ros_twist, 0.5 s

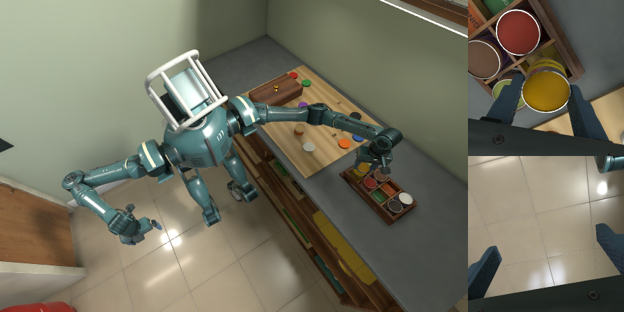R 230 -405 33, -1 -1 -100, 0 100 -1, 110. L 495 530 100, 1 0 -100, -71 -70 -1, 50. Base. Camera 616 -91 947, -48 19 -86, 51 86 -10

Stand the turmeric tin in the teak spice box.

right_twist: {linear: {x: 0.000, y: 0.000, z: 0.000}, angular: {x: 0.00, y: 0.00, z: 0.00}}
right_gripper: {position: 0.110}
left_twist: {linear: {x: 0.000, y: -0.001, z: -0.079}, angular: {x: 0.00, y: 0.00, z: 0.00}}
left_gripper: {position: 0.035}
cmd_vel: {linear: {x: 0.000, y: 0.000}, angular: {z: 0.000}}
